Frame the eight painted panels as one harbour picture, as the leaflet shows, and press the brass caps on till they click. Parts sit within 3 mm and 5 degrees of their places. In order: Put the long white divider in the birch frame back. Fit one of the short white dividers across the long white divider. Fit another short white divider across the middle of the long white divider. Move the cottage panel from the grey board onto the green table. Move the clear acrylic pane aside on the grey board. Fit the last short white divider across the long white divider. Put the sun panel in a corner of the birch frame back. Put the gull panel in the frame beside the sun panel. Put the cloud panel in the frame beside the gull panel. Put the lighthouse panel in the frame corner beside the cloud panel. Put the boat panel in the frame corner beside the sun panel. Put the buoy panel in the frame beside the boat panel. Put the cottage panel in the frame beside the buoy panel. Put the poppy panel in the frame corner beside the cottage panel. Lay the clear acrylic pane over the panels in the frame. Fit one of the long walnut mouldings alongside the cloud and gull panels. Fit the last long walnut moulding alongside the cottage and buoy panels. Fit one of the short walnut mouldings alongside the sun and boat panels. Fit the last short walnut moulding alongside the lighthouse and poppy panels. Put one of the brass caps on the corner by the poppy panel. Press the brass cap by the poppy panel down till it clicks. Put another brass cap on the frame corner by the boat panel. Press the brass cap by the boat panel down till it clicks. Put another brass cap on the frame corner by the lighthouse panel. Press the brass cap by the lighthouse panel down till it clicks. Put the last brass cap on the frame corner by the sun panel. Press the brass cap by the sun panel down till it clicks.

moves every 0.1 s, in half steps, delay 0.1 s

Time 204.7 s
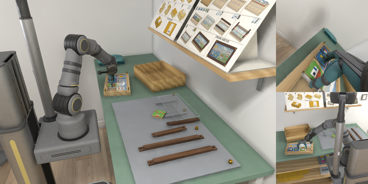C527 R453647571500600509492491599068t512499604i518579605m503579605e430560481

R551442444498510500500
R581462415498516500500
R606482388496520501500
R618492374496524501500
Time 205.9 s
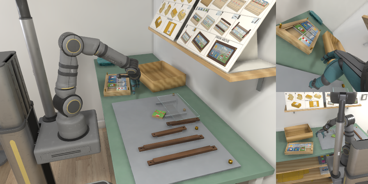C527 R494638522501600504522496598068t512499604i518580605m503579605e430555463

R605500346496526501500
R601500346494524501500
R594502354494524501500e544514507
R587506367496522501500
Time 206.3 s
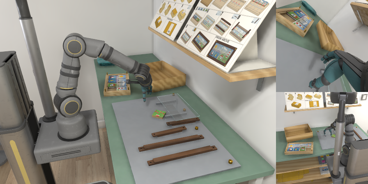C527 R510638499500600502534498594068t512499604i518580605m503579605e434555462

R566526399496516501500
R545546431498510500500
R524554461
R511550482
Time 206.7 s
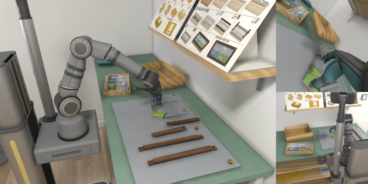C527 R519642484500600500541500591068t512499604i518580605m503579605e442558463

R503534493
hold
R500508500
hold
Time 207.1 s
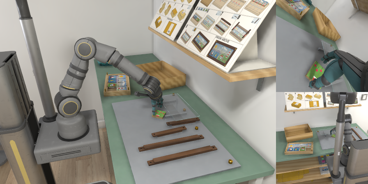C527 R520648482500600500542500591068t512499604i518580605m503579605e446560464

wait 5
R500500500
hold
hold
R502508502
R505518503500502498500
R505526503
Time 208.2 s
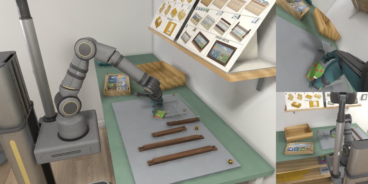C527 R520648482500600500542500591068t512499604i518580605m503579605e446560464

R503528504
R502522502
hold
hold
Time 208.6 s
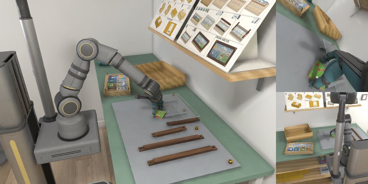C527 R520652483501600500543500590068t512499604i518580605m503579605e447561465

Rt500503500i500497500m500497500
R500500498t500506500i500495500m500495500
Ri500495500m500495500
Rt500505500i500495500m500495500
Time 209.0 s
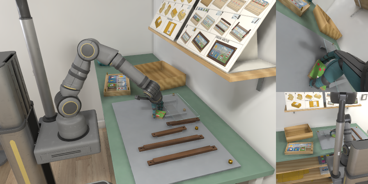C527 R521653483501600500543500590063t513502604i518577605m503577605e448561465

Rt500505500i500495500m500495500
Rt500502500i500495500m500495500
Rt500503500i500499500m500499500
Rt500510500i500496500m500499500
Rt501516499i500493500m500497499
Ri500492500m500496499
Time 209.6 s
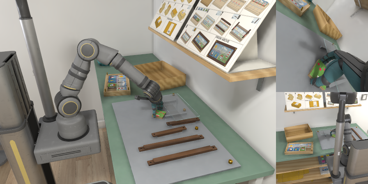C527 R520653483501600500543500590054t513506604i518572605m503573605e448561465

Rt501515499i500490500m500494499
hold
hold
R500488500
R500472500
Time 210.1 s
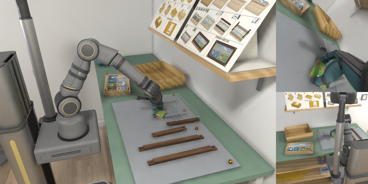C527 R520653483501600500543500590053t513507604i518572606m503573605e448561465

R498444502
R492422510500496502500
R474422527498478502500
R454436549497456505500
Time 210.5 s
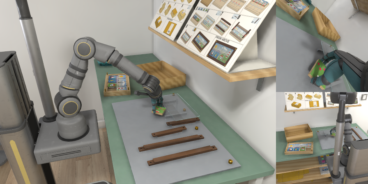C527 R520645484501600500542500591053t513506604i518572606m503573605e445560464

R431460573495434507500
R412480592493418509500
R400492605492408510500
R393498610492402512500
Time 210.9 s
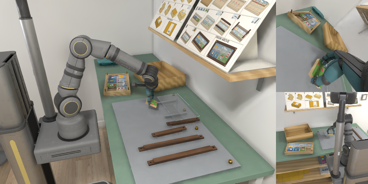C527 R510639494498600497511503599052t513507604i518572606m503570605e441558464

R392500612494400511500
R392500612494400511500
R390500613494402511500e508518556
R390498614494402511500
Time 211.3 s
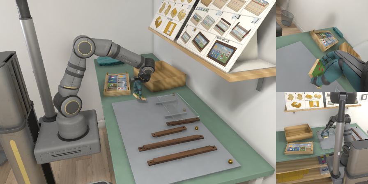C527 R494639511496600491461506592052t513507604i518572606m503570605e441559469

R390500614494402511500
R390500614494402511500
R390500613494402511500
R390500613493402509500
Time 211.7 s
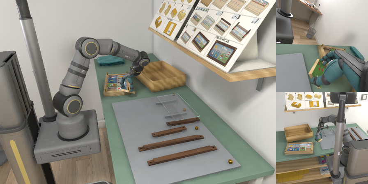C527 R478639528496599485421506561052t513507604i518572606m503570605e443563478

R389500611493402509500
R393500608493406509500
R407508593493418509500
R426518574495434507500
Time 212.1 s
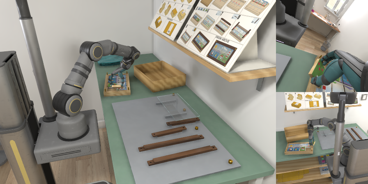C527 R462639545500598481401503515052t513507604i518572606m503570605e444571491

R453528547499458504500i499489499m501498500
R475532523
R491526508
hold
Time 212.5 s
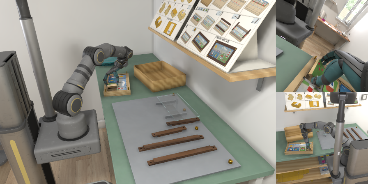C527 R455643553502598479400501492052t513507604i518572605m504570605e443580500

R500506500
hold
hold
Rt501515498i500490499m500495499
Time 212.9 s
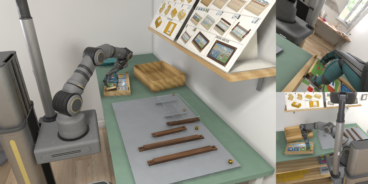C527 R454644553502598480400501491040t513514604i517566605m504569605e443580501

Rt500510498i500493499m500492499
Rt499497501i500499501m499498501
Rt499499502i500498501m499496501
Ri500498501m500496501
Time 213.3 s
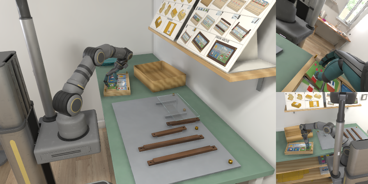C527 R455644553502598480400501491027t513522603i517560605m504564605e444580501

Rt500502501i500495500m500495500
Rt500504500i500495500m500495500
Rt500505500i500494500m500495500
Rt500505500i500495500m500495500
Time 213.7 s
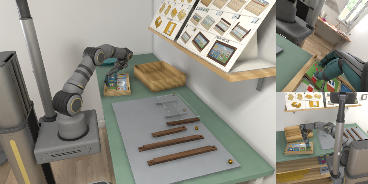C527 R455644553502598480400501491020t513524605i517554605m503558605e444580501

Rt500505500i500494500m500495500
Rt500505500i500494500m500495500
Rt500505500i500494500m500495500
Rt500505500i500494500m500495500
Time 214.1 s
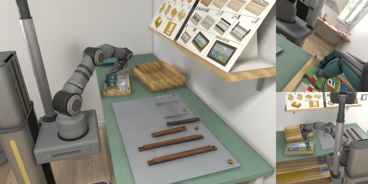C527 R455644553502598480400501491007t513530605i517547606m503551605e444580501

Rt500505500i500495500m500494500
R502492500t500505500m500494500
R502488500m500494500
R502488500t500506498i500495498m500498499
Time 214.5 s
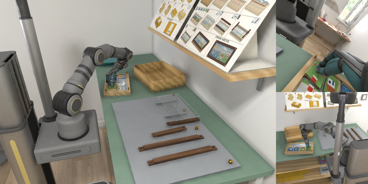C527 R455644553502598480400501491000t513534605i518543606m503545606e444580501

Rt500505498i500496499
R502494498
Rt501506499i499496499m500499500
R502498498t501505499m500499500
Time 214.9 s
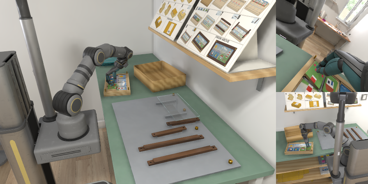C527 R455643553502598480400501491000t513536605i518543606m503543605e444580501

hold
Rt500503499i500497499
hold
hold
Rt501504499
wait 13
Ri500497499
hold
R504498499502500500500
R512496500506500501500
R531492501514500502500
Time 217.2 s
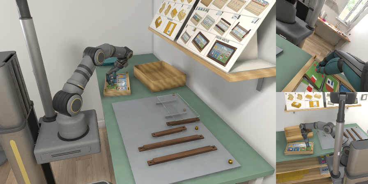C527 R455643553502598480400501491000t512536605i518543606m503543605e444580501

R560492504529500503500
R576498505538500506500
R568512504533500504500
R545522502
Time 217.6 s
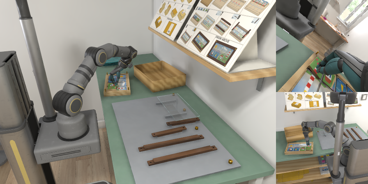C527 R463642554501600493400500492000t512536605i518543606m503543605e446580499

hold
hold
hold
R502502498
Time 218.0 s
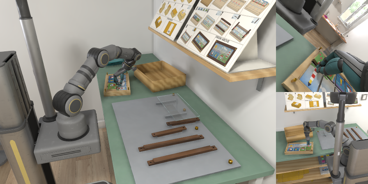C527 R467645555500600500400500491000t512536605i518543606m503543605e449581498

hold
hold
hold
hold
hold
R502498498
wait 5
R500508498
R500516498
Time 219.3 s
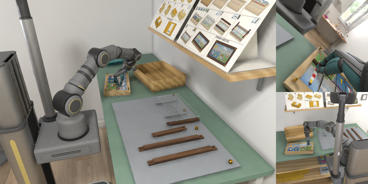C527 R467645555500600500400500491000t512536605i518543606m503543605e449581497

R497522496
R493520497
R489512498
R487506498
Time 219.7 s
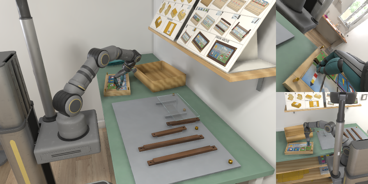C527 R466648555500600500400500491000t512536605i518543606m503543605e450581498

R487498496i499496499
R487492496
R491484497m500502501
R495476497t500503499i500498499
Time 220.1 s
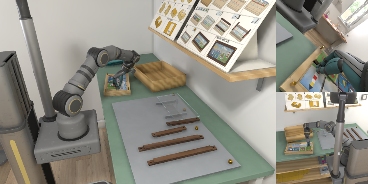C527 R464648555500600500400500491000t512536605i518543606m503542605e449580497

R500478498
Rt500503499
hold
hold
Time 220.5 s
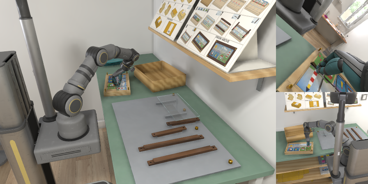C527 R464645555500600500400500491000t512535605i518541605m503543605e448579497

Rt501503499
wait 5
Rt501504498
Ri500501500
Ri500501500m500499500
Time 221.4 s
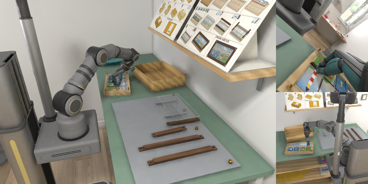C527 R464645555500600500400500491000t512534605i518541605m503543605e448579497

Rt501506498i500499499m500499499
R500496498
R500488498
R499480492
R487478472
R475482450t501505498
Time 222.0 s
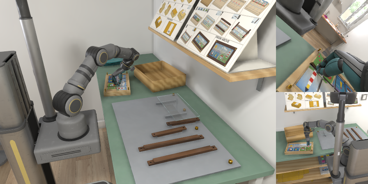C527 R464644555500600500400500491000t511535604i518540605m503543604e448578496

R463488429i500500499
R460496422
R469506438
R479514459
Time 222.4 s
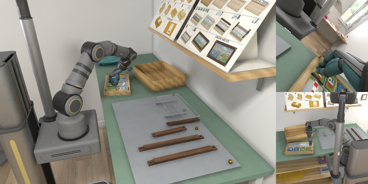C527 R459642546500600500400500492000t511534604i518540605m503543604e444570490

R490514479i500501500
hold
hold
Rt500504499
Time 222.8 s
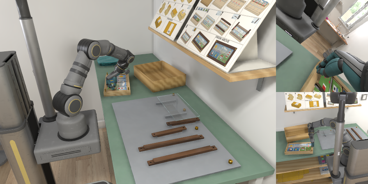C527 R457644542500600500400500492000t511535604i518541605m503543604e442567487

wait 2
R502510500i501501500
R502520500502500502500
R501524504
R499520508
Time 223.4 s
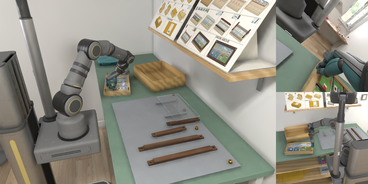C527 R457645542500600500400500491000t511534604i519541605m503543604e443568487

R500512512
R499504516
R499498516e496508515
R498494514
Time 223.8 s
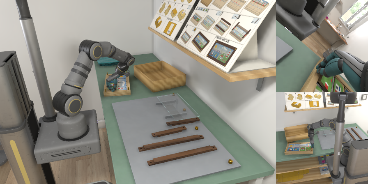C527 R456648543499600501400500491000t511535604i519541605m503543604e444569489

R500484510
R501476504t501505498
R500476500
hold
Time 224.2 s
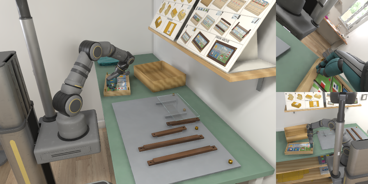C527 R456646545499600500400500491000t511535604i519541605m503543604e443570490

Rt501504499
hold
hold
hold
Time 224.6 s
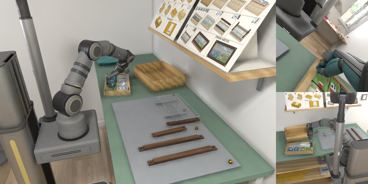C527 R456644545500600501400500491000t511535604i519541605m503543605e443569489

R502486500
R504474497500504500500
R517464491500518500500t501500500i500504501m500503501
R533464480498536498500t501492500i500511501m500508501
R555474468498562498500t500487500i501515501m500512500
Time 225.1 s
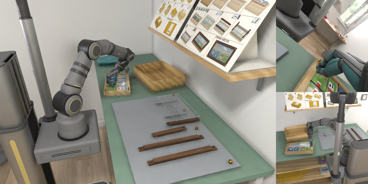C527 R457641545500600500400500495000t511534604i519542605m503544605e442568489

R572484459496582499500t500488500i500513500
R585492453496596501500t500493500
R591496450496602501500i499503499
R592498447498604500500
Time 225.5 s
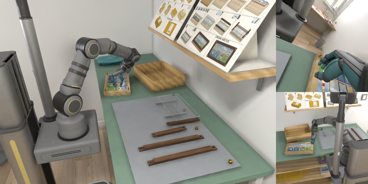C527 R467639539500600499406501535021t512522604i519556606m503555605e442564482

R592500447498606498500t501500500
R592500447496606499500
R592500447496606499500t501501500i499499500
R594498447496606499500
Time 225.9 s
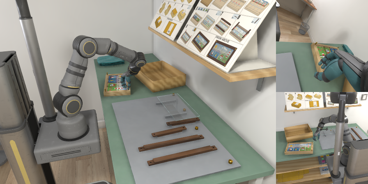C527 R481639532499600497438502578021t512522604i518556605m503555605e441561474

R594498447498606498500
R594498447498606498500
R594500447496606499500
R594500447496606499500
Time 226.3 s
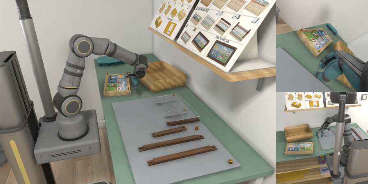C527 R494639524497600496488504599020t513523604i517556605m503555605e439558469

R592500447496606499500
R592498447498606498500
R592498447498606498500e489500508
R593498449498606498500e495502517
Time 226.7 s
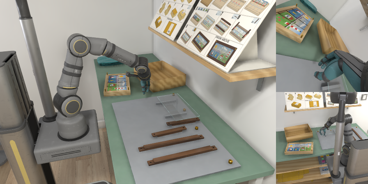C527 R508639516495600496541506591020t513523604i517556605m503555605e437557467

R595498449497604496500
R602498444502596489500
R607498439506584479500
R598500444510562474500
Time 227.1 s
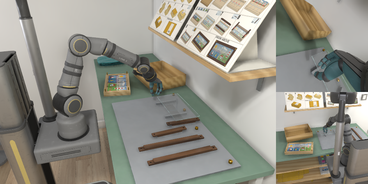C527 R522639508495600498581505558020t513523604i517555605m503555605e437557470

R581500453511540472500
R566500460511522472500
R557500464509514472500
R553500466509510472500
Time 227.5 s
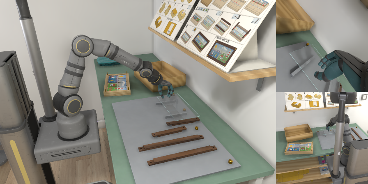C527 R535639501509600503592490539020t513523604i517555605m503555605e439559471

R551502467508510474500
R547508467506510477500
R544504470506508479500
R538500473507508481500e544514405
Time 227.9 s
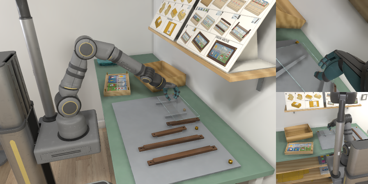C527 R542640496522597506591477534020t513523604i517555605m503555605e444559465

R536492475507508481500e539516408
R537488479507506481500e533520421
R537490479507506481500
R537494481509506480500
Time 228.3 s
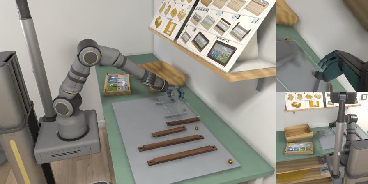C527 R548640493532595507590468529020t513523604i517555605m503555605e450561452

R535496480509506480500
R535498480509506482500
R541498477509506480500
R574502459512512465500
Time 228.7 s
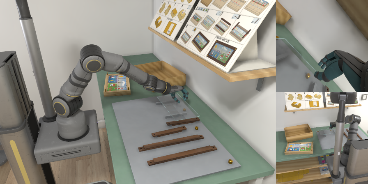C527 R553639490541591509587458525020t513523604i517555605m503555605e454565444

R609504438517516448500e575596418
R629504425519508446500
R627502425518496452500
R601502438512488465500
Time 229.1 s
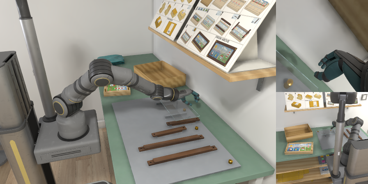C527 R569639482560579513577438517020t513523604i517555605m503555605e463576434

R573502451506486477500
R543504468
hold
hold
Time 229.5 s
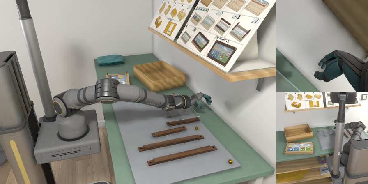C527 R580639475569570519567429519020t513523604i517555605m503555605e469590424

hold
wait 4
R500500502
R498500502
hold
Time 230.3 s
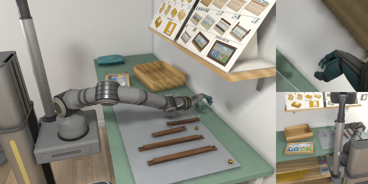C527 R581639474569570520567428519020t513523604i517555605m503555605e469592424

hold
hold
hold
B494504500
B483511500
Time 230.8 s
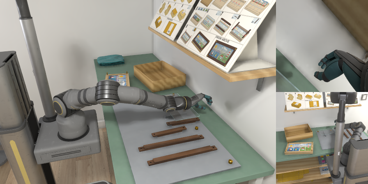C527 R581639474569570520567428519020t513523604i517555605m503555605e469592424

B470520500
R494494503 B460527500
B452532500
B447535500
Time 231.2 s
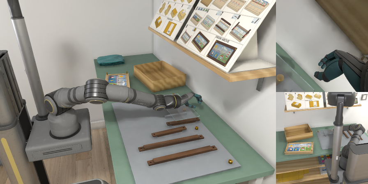C527 R567639480569570520567428519020t513523604i517555605m503555605e458592428

B445536500
B447536500
B452533500
B460527500
